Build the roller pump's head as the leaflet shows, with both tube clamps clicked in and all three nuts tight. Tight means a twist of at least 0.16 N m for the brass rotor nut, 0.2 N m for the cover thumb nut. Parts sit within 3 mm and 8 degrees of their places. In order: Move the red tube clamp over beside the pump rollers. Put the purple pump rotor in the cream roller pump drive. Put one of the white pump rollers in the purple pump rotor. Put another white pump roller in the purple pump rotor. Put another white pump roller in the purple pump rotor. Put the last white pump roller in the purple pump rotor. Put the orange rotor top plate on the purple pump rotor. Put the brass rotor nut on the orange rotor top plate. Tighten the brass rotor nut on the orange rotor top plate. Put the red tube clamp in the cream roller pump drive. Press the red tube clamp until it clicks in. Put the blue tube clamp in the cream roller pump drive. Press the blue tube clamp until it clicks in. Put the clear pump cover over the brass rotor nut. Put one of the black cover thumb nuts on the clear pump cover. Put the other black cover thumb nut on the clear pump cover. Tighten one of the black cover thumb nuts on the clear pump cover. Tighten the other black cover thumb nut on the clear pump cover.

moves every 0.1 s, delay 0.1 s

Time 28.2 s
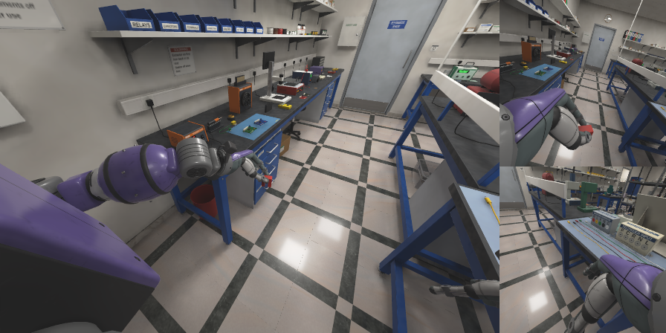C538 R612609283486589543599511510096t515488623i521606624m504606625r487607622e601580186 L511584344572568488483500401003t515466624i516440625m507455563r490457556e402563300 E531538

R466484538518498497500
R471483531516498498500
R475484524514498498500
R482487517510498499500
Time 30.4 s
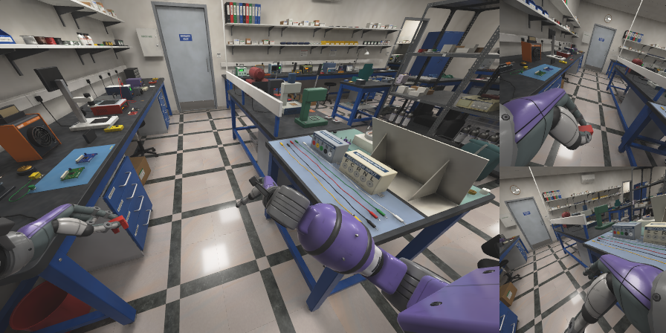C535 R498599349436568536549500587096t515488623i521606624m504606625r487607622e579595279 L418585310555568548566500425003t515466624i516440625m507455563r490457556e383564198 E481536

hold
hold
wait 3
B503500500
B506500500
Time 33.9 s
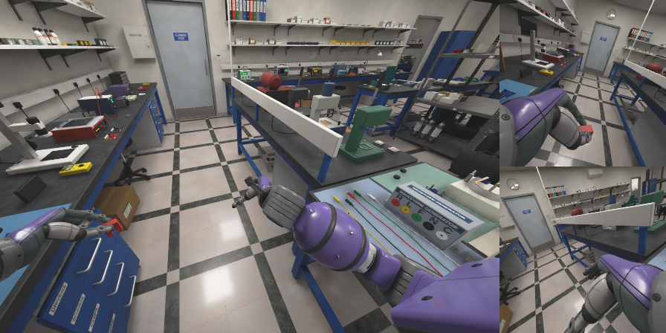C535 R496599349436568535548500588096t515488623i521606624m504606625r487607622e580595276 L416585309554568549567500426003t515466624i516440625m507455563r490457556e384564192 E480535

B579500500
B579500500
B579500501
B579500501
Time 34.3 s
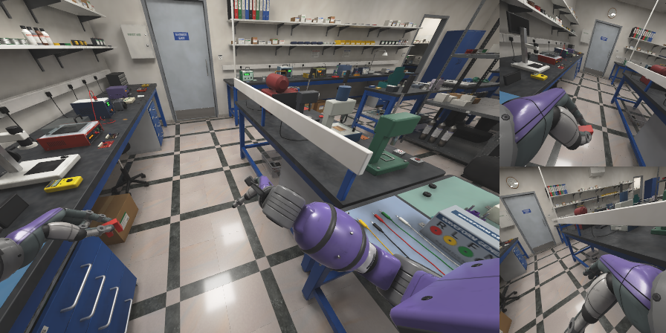C535 R496599349436568535548500588096t515488623i521606624m504606625r487607622e578595280 L416585309554568549567500426003t515466624i516440625m507455563r490457556e383564196 E480536

B580500500
B579500500
B579500500
B579500501
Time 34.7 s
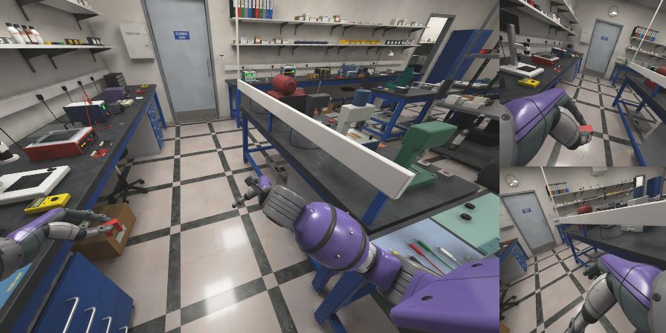C535 R496599349436568535548500588096t515488623i521606624m504606625r487607622e580595277 L416585309554568549567500426003t515466624i516440625m507455563r490457556e384564192 E480536

B575500500
B573500500
B573500500
B572500501
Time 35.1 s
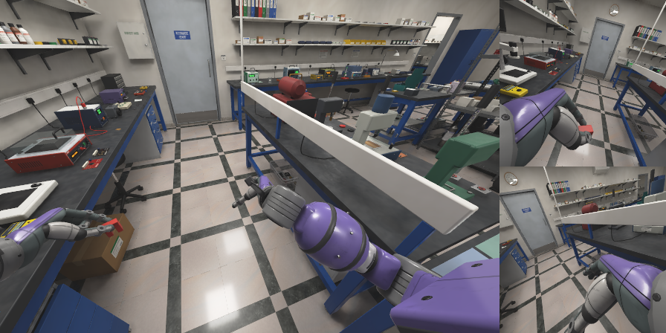C535 R496599349436568535548500588096t515488623i521606624m504606625r487607622e579595277 L416585309554568549567500426003t515466624i516440625m507455563r490457556e384564193 E480536

B570500500
Lt500489496 B569500500
B565500500
B564500501
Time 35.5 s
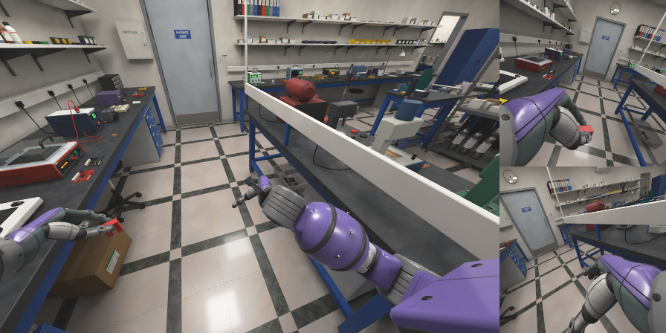C535 R496599349436568535548500588096t515488623i521606624m504606625r487607622e580595277 L416585309554568549567500426004t515466624i516440625m507455563r490457556e384564193 E480536

B562500500
B560500500
B556500500
B554500501
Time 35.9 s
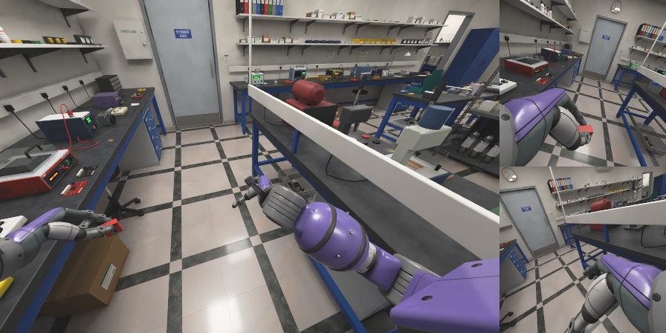C535 R496599349436568535548500588096t515488623i521606624m504606625r487607622e579595277 L416585309554568549567500426004t515466624i516440625m507455563r490457556e384564193 E480536

B550500500
B547500500
B544500500
B541500500
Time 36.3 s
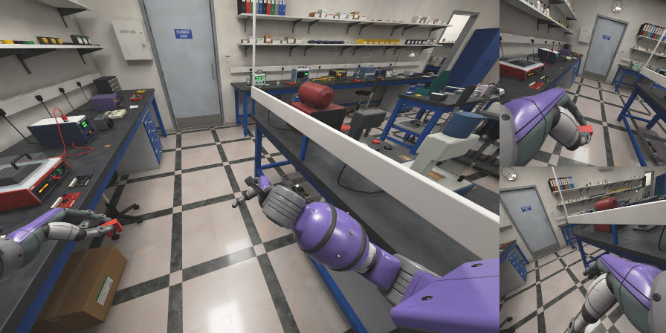C535 R496599349436568535548500588096t515488623i521606624m504606625r487607622e578595280 L416585309554568549567500426004t515466624i516440625m507455563r490457556e383564196 E480536

B538500500
B534500500
B531500501
B527500500
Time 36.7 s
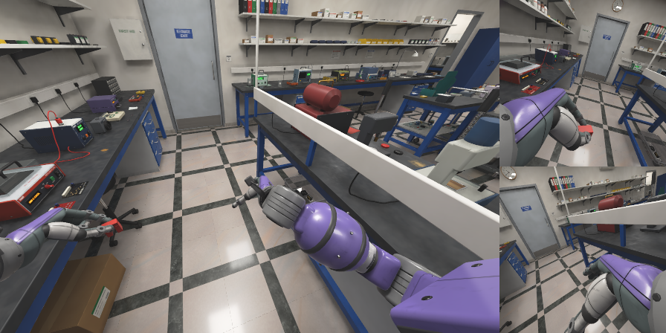C535 R496599349436568535548500588096t515488623i521606624m504606625r487607622e579595279 L416585309554568549567500426004t515466624i516440625m507455563r490457556e384564194 E480536

Lt502489497 B523500500
B520500500
B516500500
B512500500
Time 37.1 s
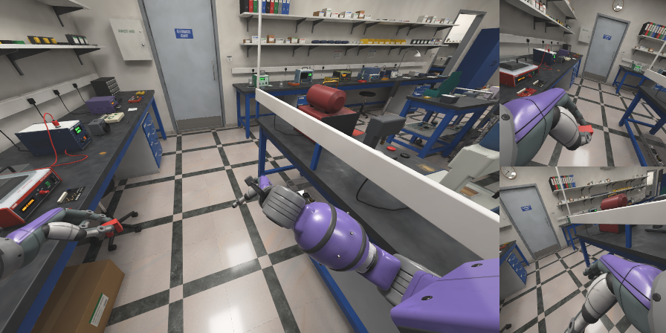C535 R496599349436568535548500588096t515488623i521606624m504606625r487607622e579595279 L416585309554568549567500426004t515466624i516440625m507455563r490457556e383564195 E480536

B508500500
B505500500
hold
B503500500
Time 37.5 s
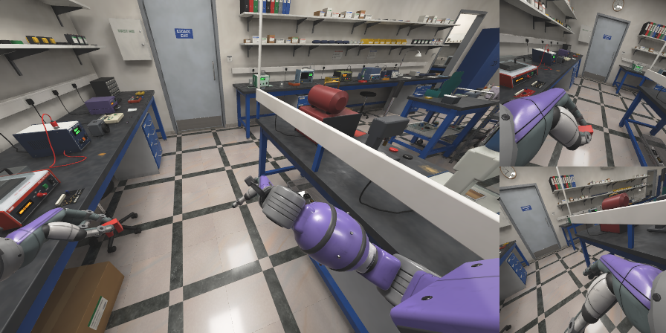C535 R496599349436568535548500588096t515488623i521606624m504606625r487607622e578595280 L416585309554568549567500426004t515466624i516440625m507455563r490457556e383564196 E480536

B507500500
B512500500
B515500500
B519500500
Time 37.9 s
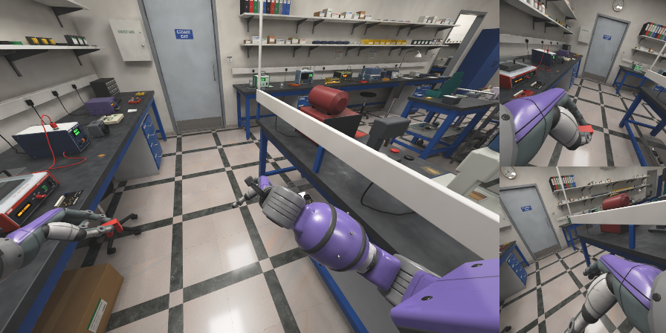C535 R496599349436568535548500588096t515488623i521606624m504606625r487607622e578595280 L416585309554568549567500426004t515466624i516440625m507455563r490457556e383564196 E480535

B522500500
B526500500
B530500500
B533500500
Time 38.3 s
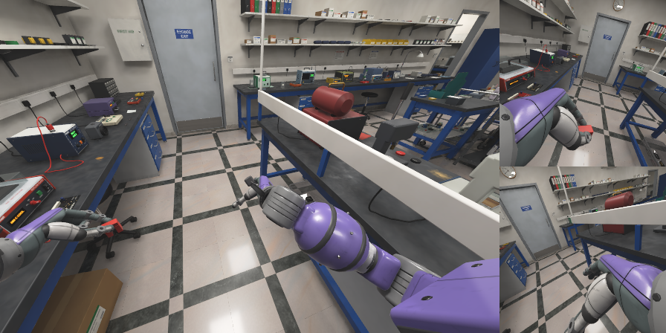C535 R496599349436568535548500588096t515488623i521606624m504606625r487607622e579595279 L416585309554568549567500426004t515466624i516440625m507455563r490457556e383564195 E480535

B537500501
B540500501
B544500500
B547500500
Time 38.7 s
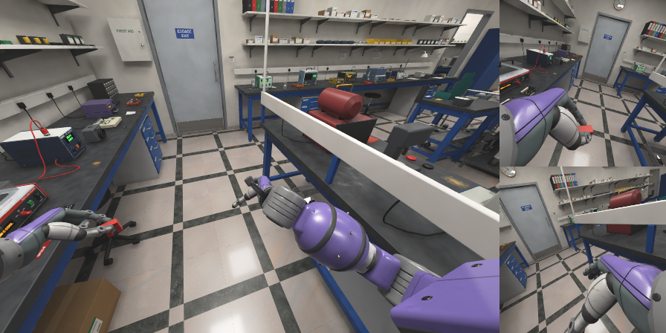C535 R496599350436568535548500588096t515488623i521606624m504606625r487607622e579595279 L416585309554568549567500426004t515466624i516440625m507455563r490457556e384564194 E480535

B549500500
B552500500
B555500500
B558500500
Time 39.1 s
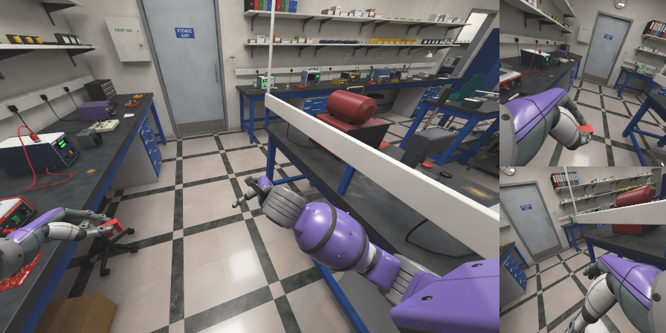C535 R496599349436568535548500588096t515488623i521606624m504606625r487607622e579595278 L416585309554568549567500426004t515466624i516440625m507455563r490457556e384564194 E480535

B562500500
B564500500
B565500500
B566500500
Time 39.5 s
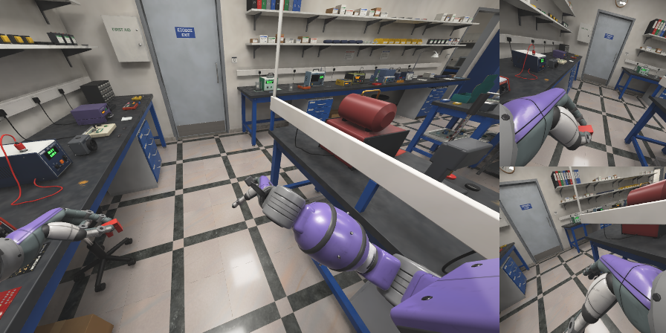C535 R496599349436568535548500588096t515488623i521606624m504606625r487607622e579595277 L416585309554568549567500426004t515466624i516440625m507455563r490457556e384564193 E480535

B569500500
B571500501
B574500501
B576500500
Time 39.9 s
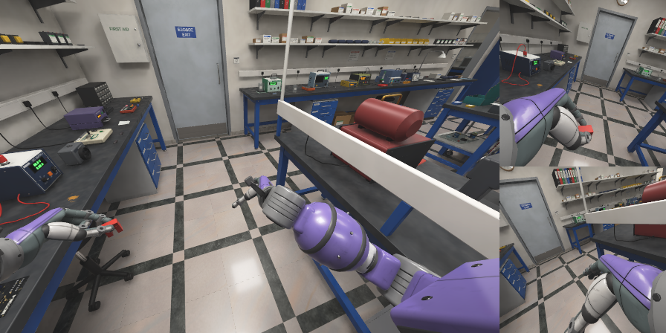C535 R496599349436568535548500588096t515488623i521606624m504606625r487607622e579595277 L416585309554568549567500426004t515466624i516440625m507455563r490457556e384564193 E480535

B575500500
B576500500
B577500500
B578500500
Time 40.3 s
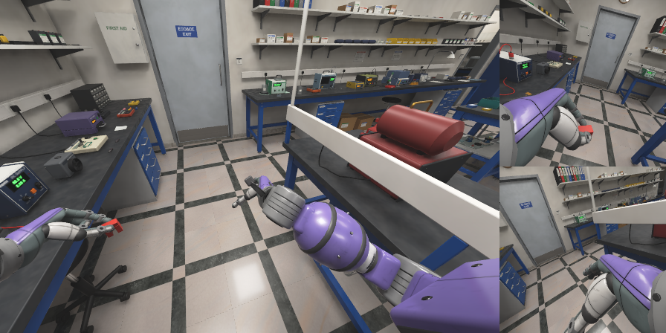C535 R496599349436568535548500588096t515488623i521606624m504606625r487607622e578595281 L416585309554568549567500426004t515466624i516440625m507455563r490457556e383564196 E480535

B579500500
B580500500
B580500500
B580500501
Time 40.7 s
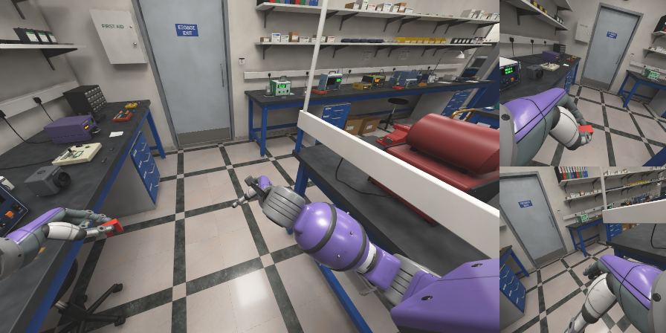C535 R496599349436568535548500588096t515488623i521606624m504606625r487607622e580595276 L416585309554568549567500426004t515466624i516440625m507455563r490457556e384564192 E480536

B579500501
B580500500
B578500500
B578500500
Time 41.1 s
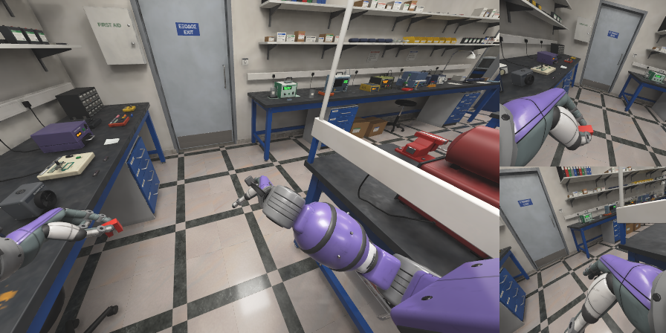C535 R496599349436568535548500588096t515488623i521606624m504606625r487607622e580595276 L416585309554568549567500426004t515466624i516440625m507455563r490457556e385564192 E480536

B578500500
B577500500
B575500500
B574500500
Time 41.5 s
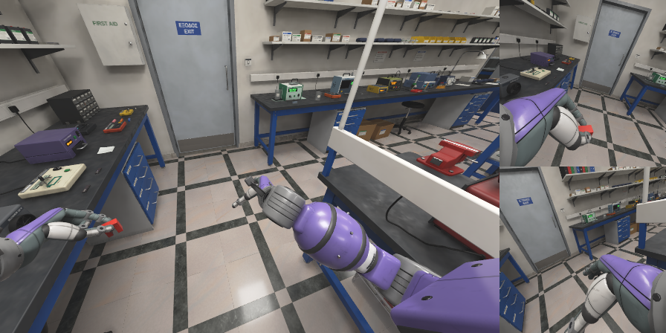C535 R496599349436568535548500588096t515488623i521606624m504606625r487607622e580595276 L416585309554568549567500426004t515466624i516440625m507455563r490457556e384564192 E480536

B571500500
B569500500
B567500500
B566500501
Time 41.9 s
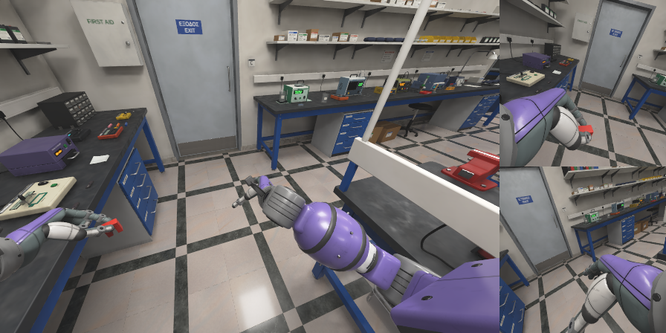C535 R496599349436568535548500588096t515488623i521606624m504606625r487607622e579595277 L416585309554568549567500426004t515466624i516440625m507455563r490457556e384564193 E480536

B563500501
B561500500
B558500500
B555500500
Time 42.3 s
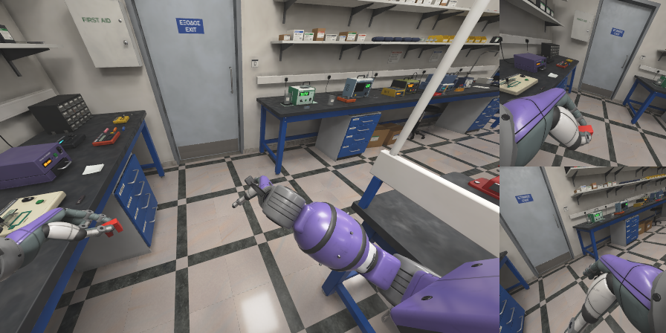C535 R496599349436568535548500588096t515488623i521606624m504606625r487607622e578595280 L416585309554568549567500426004t515466624i516440625m507455563r490457556e383564196 E480536

B552500500
B550499500
B547500500
B545500500
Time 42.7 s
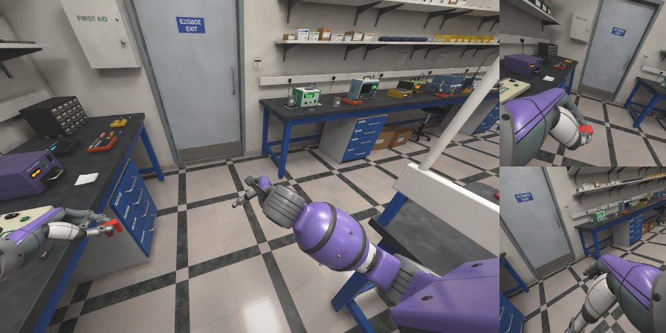C535 R496599349436568535548500588096t515488623i521606624m504606625r487607622e579595278 L416585309554568549567500426004t515466624i516440625m507455563r490457556e384564194 E480536

B540500500
B537500500
B533500500
B530500500
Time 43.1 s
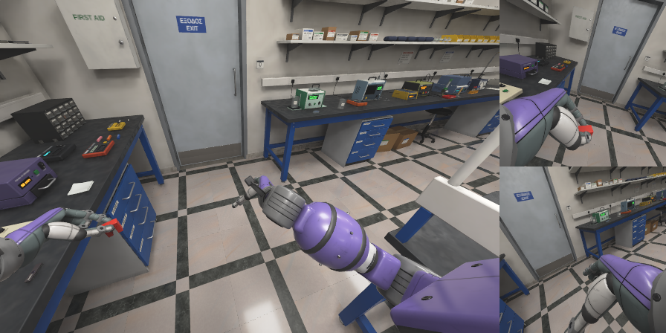C535 R496599349436568535548500588096t515488623i521606624m504606625r487607622e579595278 L416585309554568549567500426004t515466624i516440625m507455563r490457556e384564194 E480536

B526500500
B522500500
B519500500
B515500500
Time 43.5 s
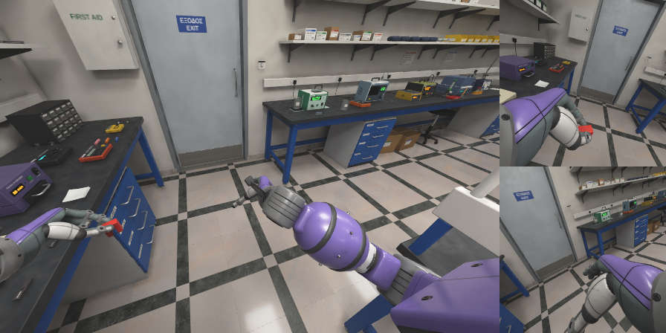C535 R496599349436568535548500588096t515488623i521606624m504606625r487607622e579595279 L416585309554568549567500426004t515466624i516440625m507455563r490457556e383564195 E480536

B511500500
B508500500
hold
hold
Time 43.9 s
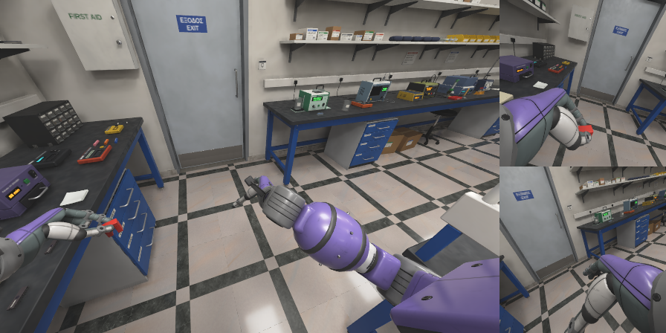C535 R496599349436568535548500588096t515488623i521606624m504606625r487607622e578595280 L416585309554568549567500426004t515466624i516440625m507455563r490457556e383564196 E480536

hold
hold
hold
hold
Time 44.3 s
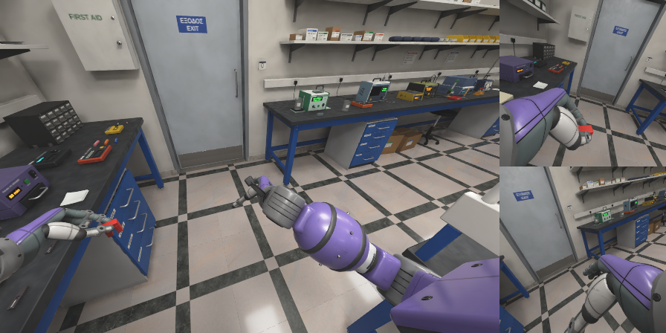C535 R496599349436568535548500588096t515488623i521606624m504606625r487607622e578595281 L416585309554568549567500426004t515466624i516440625m507455563r490457556e383564196 E480535

B501500499
B505501496
B509501492
B514502488
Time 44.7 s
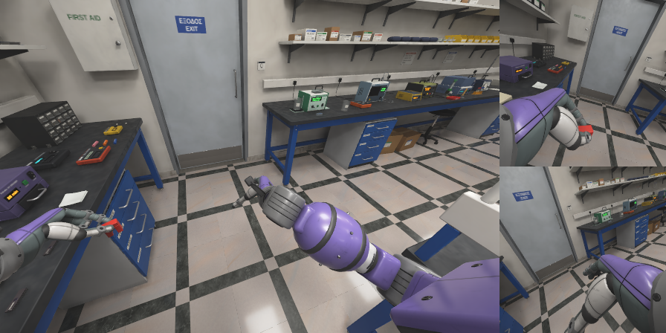C535 R496599350436568535548500588096t515488623i521606624m504606625r487607622e578595281 L416585309554568549567500426004t515466624i516440625m507455563r490457556e383564196 E480535

Lt503488497 B519503485
B523503481
B527503478
B532504473
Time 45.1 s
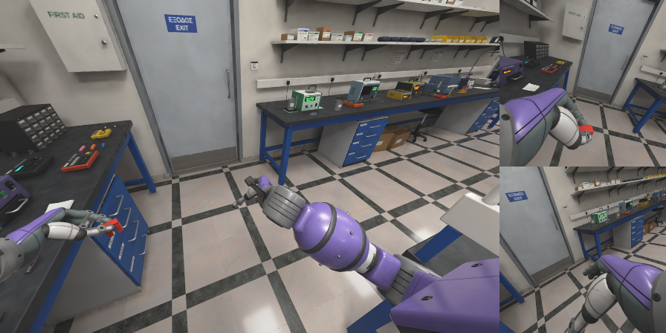C535 R496599349436568535548500588096t515488623i521606624m504606625r487607622e578595280 L416585309554568549567500426004t517466624i516440625m507455563r490457556e384564194 E480535

B536505470
B539505467
Lt500489496 B544505463
B547505461
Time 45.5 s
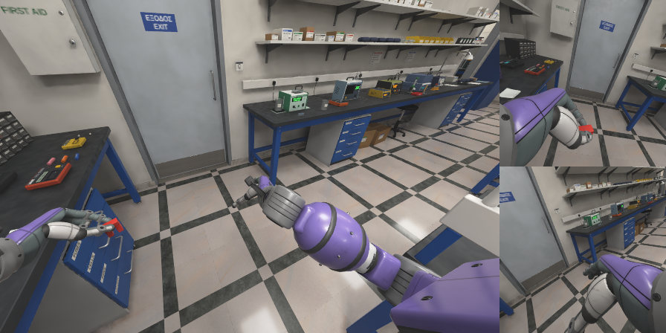C535 R496599349436568535548500588096t515488623i521606624m504606625r487607622e579595280 L416585309554568549567500426004t517466624i516440625m507455563r490457556e385564193 E480535

B551506458
B555506454
B558506451
B561507449
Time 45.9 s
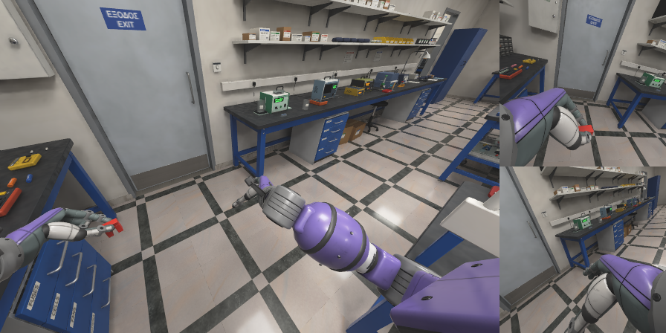C535 R496599349436568535548500588096t515488623i521606624m504606625r487607622e579595279 L416585309554568549567500426004t516466624i516440625m507455563r490457556e385564192 E480535

B563507447
B566507445
B569507443
B571507441
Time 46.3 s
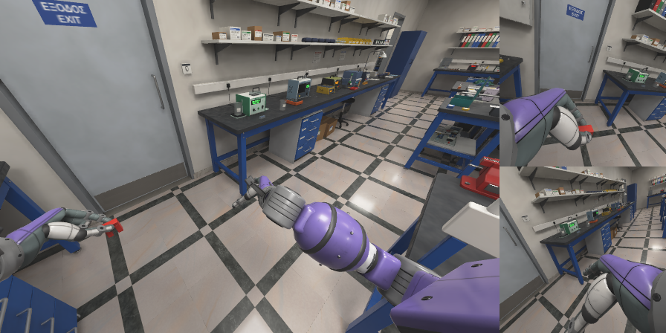C535 R496599349436568535548500588096t515488623i521606624m504606625r487607622e579595279 L416585309554568549567500426004t516466624i516440625m507455563r490457556e385564191 E480535

B574507439
B575507438
B576507437
B575507437
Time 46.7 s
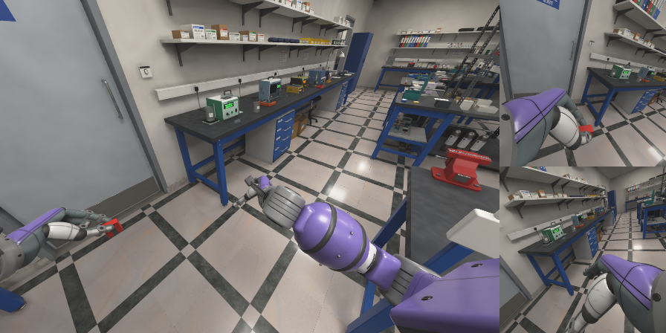C535 R496599349436568535548500588096t515488623i521606624m504606625r487607622e579595279 L416585309554568549567500426004t516466624i516440625m507455563r490457556e386564190 E480535

B578507435
B578507435
B578507435
B577507436
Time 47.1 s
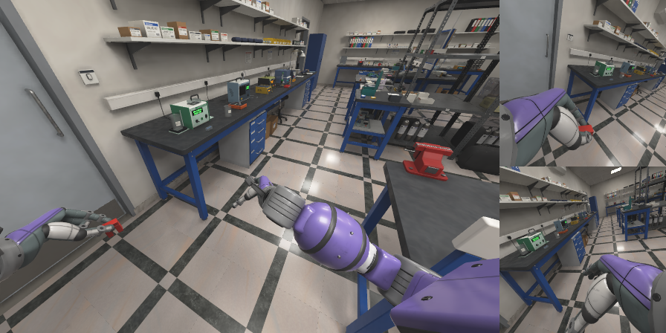C535 R496599349436568535548500588096t515488623i521606624m504606625r487607622e579595278 L416585309554568549567500426004t516466624i516440625m507455563r490457556e386564190 E480535

B580507434
B577507436
B578507434
B576507436
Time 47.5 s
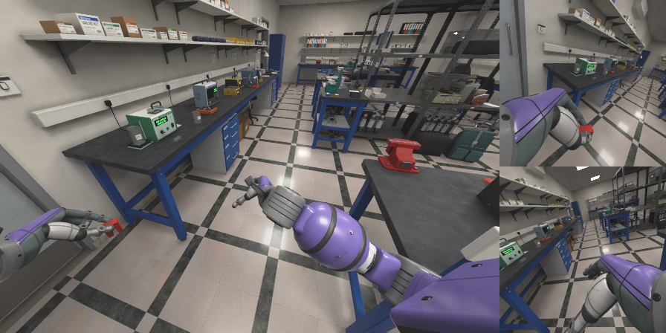C535 R496599349436568535548500588096t515488623i521606624m504606625r487607622e579595279 L416585309554568549567500426004t516466624i516440625m507455563r490457556e386564190 E480535

B574507438
Lt499489497i502513496 B574508439
B573507440
B570507442
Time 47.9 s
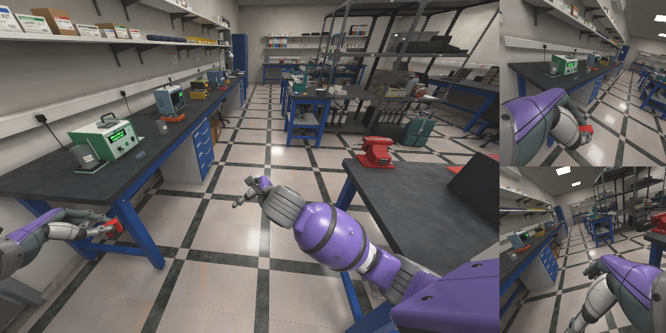C535 R496599349436568535548500588096t515488623i521606624m504606625r487607622e579595281 L416585309554568549567500426004t515467624i516441625m507455562r490457556e383564196 E480535

B566507444
Lt502488496i502512496 B565507445
B562506448
B559506451
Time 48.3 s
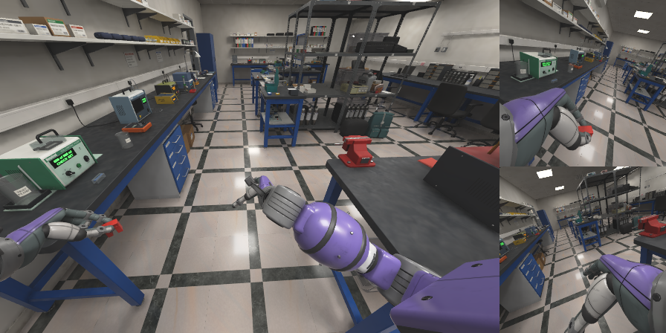C535 R496599349436568535548500588096t515488623i521606624m504606625r487607622e579595279 L416585309554568549567500426004t514467624i516441625m507455562r490457556e385564191 E480535

B556506454
B553506456
B549506459
B545506462
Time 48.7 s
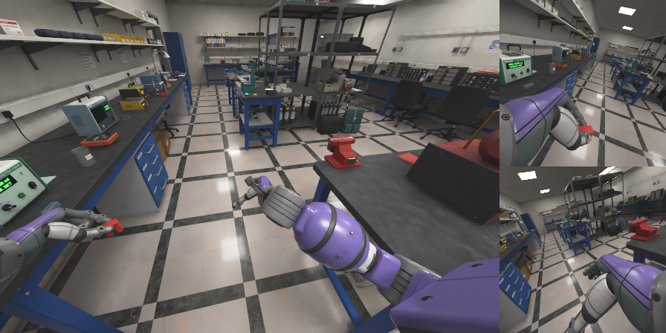C535 R496599349436568535548500588096t515488623i521606624m504606625r487607622e579595279 L416585309554568549567500426004t515467624i516441625m507455562r490457556e385564192 E480536

B542505465
B538504468
B534504472
B530504475
